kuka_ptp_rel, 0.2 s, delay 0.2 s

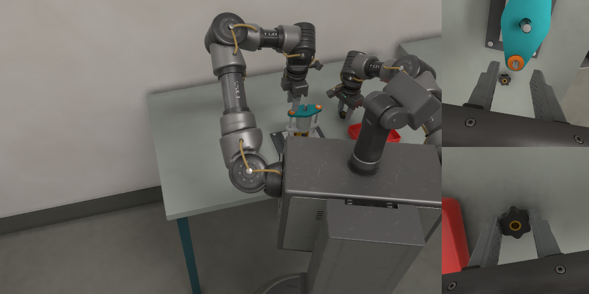R joints 101 -8 -140 53 -51 38 -148, 654 -75 31, 0 0 -100, 78 62 0, 34. L joints 124 19 -113 107 -70 28 107, 494 143 214, 0 0 -100, -94 -35 0, 38. Torso joints 683. Base. Camera -578 223 1172, 66 11 -74, 12 -99 -4

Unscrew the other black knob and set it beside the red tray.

R: PTP_REL {A1 -0.41, A2 0.11, A3 0.06, A4 0.21, A5 0.25, A6 -0.61, A7 0.18}
R: GRIP(22.8)
L: PTP_REL {A1 -1.32, A2 0.09, A3 -0.20, A4 0.64, A5 0.47, A6 -1.66, A7 0.56}
